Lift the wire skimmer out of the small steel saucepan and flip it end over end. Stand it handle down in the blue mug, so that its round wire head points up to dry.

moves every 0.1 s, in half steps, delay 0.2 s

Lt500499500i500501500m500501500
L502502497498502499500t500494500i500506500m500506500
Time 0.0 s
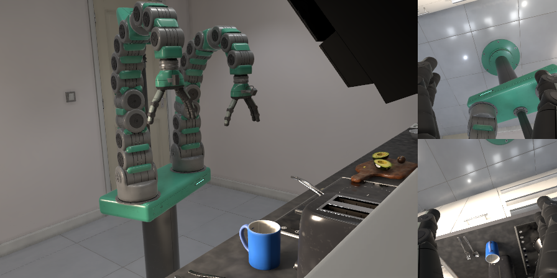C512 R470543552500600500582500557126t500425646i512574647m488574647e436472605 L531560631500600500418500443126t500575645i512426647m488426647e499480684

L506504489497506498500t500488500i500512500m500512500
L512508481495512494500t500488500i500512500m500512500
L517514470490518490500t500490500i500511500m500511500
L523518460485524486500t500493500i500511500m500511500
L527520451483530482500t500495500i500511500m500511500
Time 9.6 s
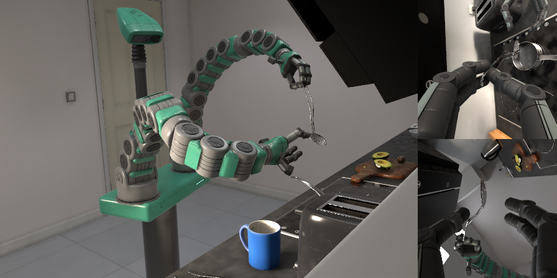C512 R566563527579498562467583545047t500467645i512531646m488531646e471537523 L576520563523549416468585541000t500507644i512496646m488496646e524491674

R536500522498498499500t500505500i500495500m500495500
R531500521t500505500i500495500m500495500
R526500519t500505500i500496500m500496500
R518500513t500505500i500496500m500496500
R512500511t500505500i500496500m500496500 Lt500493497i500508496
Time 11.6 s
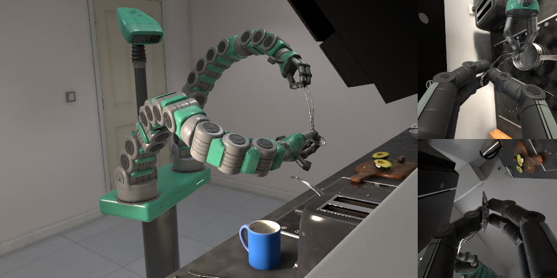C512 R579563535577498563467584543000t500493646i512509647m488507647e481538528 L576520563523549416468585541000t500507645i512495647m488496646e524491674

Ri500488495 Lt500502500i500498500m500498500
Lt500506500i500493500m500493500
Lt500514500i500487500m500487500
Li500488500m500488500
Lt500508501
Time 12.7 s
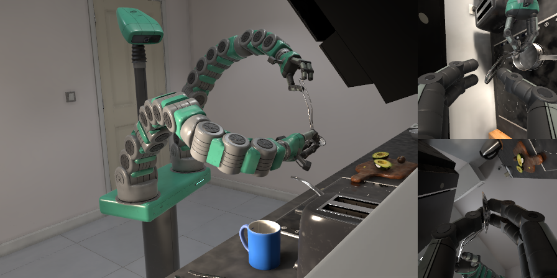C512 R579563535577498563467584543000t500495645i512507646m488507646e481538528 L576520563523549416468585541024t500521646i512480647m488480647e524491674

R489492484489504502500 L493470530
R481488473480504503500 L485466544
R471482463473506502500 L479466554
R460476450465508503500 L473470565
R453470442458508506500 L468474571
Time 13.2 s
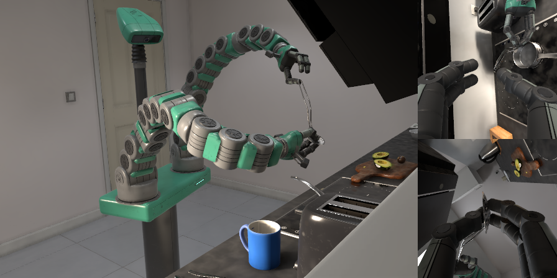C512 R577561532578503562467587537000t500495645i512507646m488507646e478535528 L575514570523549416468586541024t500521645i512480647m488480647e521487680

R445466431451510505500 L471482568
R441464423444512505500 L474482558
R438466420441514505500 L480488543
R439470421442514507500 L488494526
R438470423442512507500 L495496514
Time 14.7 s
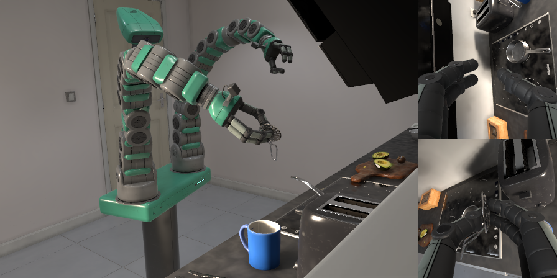C512 R534543474583554484452553430000t500495645i512507646m488507646e447500542 L566506591523549416468585541024t500521645i512480647m488480647e513480700

R451498435451512505500
R460500447459510504500
R467500457468508503500
R479500471478506503500
R488500483486504502500 L498500499
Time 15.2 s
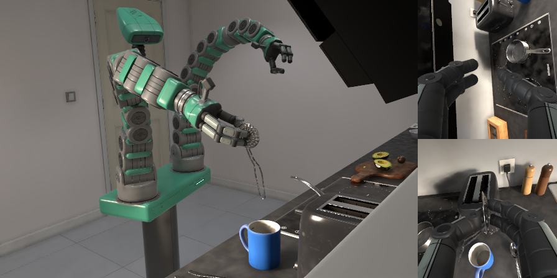C512 R518540452577540450442511419000t500495645i512507646m488507646e438501544 L566506591523549416468585541024t500521645i512480647m488480647e513480700

R494500491
R498502496497502500500
hold
hold
R502510501501500498500
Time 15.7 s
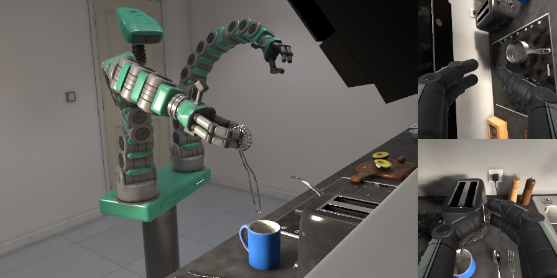C512 R515540447575535444440500420000t500495645i512507646m488507646e435504543 L565506590523549416468585541024t500521645i512480647m488480647e512480700

R500520500502500497500
R501538498504500498500
R501554498505500496500
R501568498506500495500
R501574496508500493500
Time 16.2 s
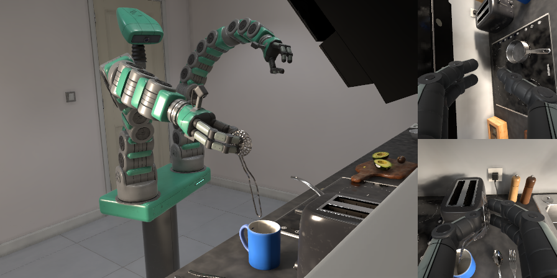C512 R515542447575534443440501420000t500495645i512507646m488507646e434506542 L565506590523549416468585541024t500521645i512480647m488480647e512480700

R499574494509500494500
R498568493509500494500
R496558495509500494500
R496552495509500494500
R495546494510500493500
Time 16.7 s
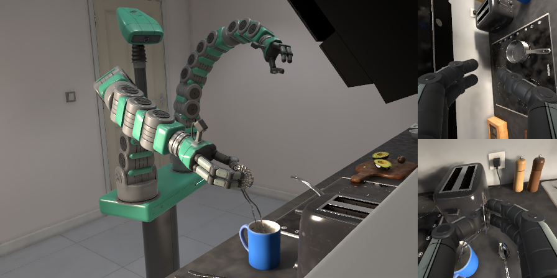C512 R515562446577534446440510421000t500495645i512507646m488507646e430518536 L565506590523549416468585541024t500521645i512480647m488480647e512480700

R494540491510500493500
R494534491509500494500
R495526494508500496500
R497518498506500495500
R498512499
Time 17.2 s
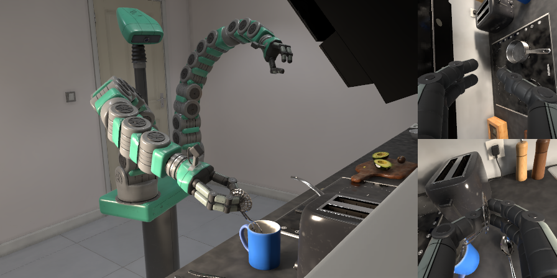C512 R514574445579534449441521422000t500495645i512507646m488507646e429527531 L565506590523549416468585541024t500521645i512480647m488480647e512480700

hold
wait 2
R500500500t500507497i500494497m500494497
Rt500499500i500499500m500499500
Ri500501500m500501500
Rt500499500i500502500m500502500
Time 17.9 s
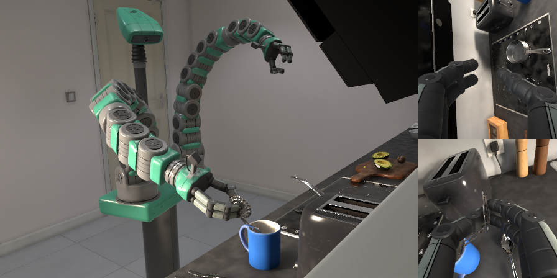C512 R513577444580534450442524423000t500495645i512507646m488507646e428529530 L565506590523549416468585541024t500521645i512480647m488480647e512480700

Rt500499500i500502500m500502500
Rt500498500i500503500m500503500
Rt500490500i500508500m500508500
Rt500484500i500513500m500514500
Rt500485500i500512500
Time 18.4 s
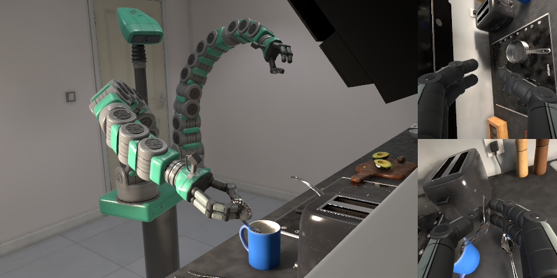C512 R513577444580534450442524423001t500492645i512510647m488510646e428529530 L565506590523549416468585541024t500521645i512480647m488480647e512480700

Rm500508500
hold
hold
R497500500
R494496505
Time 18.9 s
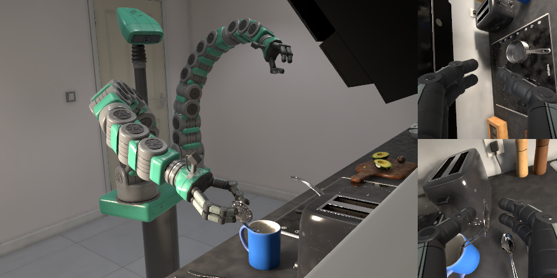C512 R513577444580534450442524423031t500475645i512523647m488524646e428529530 L565506590523549416468585541024t500521645i512480647m488480647e512480700

R484492511
R475488516
R460482523
R450474530
R441468538
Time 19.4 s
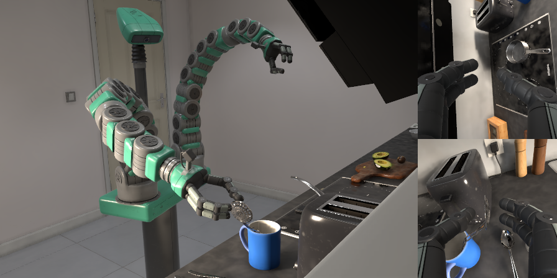C512 R510575446580534450442524423032t500475645i512524647m488524646e425527531 L565506590523549416468585541024t500521645i512480647m488480647e512480700

R432458544
R429452544
R433456542e450454550
R446464535
R460472523
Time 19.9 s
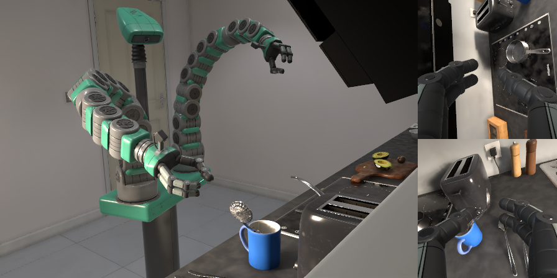C512 R494566456580534450441524423032t500475645i512524647m488524646e409519542 L565506590523549416468585541024t500521645i512480647m488480647e513480700

R478486513
hold
hold
hold
hold
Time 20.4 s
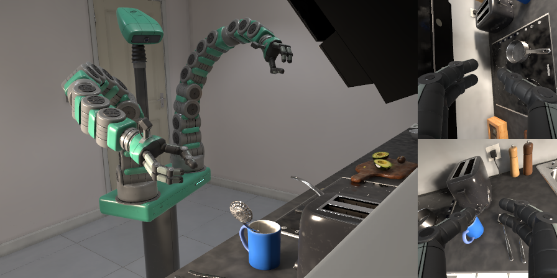C512 R485560462580534450441524423032t500475645i512524647m488524646e402513549 L565506590523549416468585541024t500521645i512480647m488480647e512480700

hold
hold
hold
hold
hold
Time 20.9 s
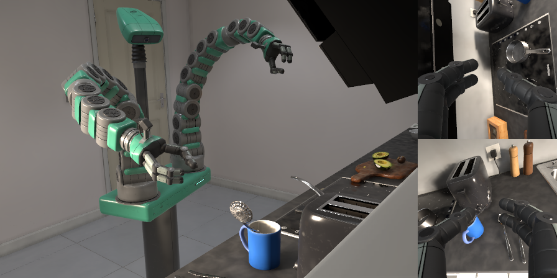C512 R485560461580534450442524423032t500475645i512524647m488524646e403513549 L565506590523549416468585541024t500521645i512480647m488480647e512480700

hold
hold
hold
hold
hold
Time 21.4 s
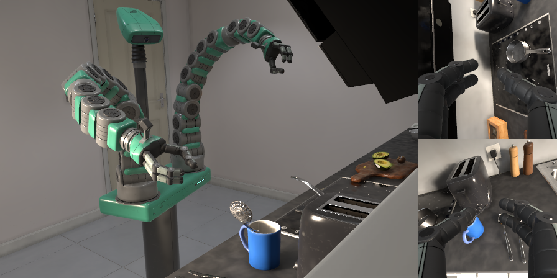C512 R485560461580534450442524423032t500475645i512524647m488524646e403513549 L565506590523549416468585541024t500521645i512480647m488480647e512480700

done
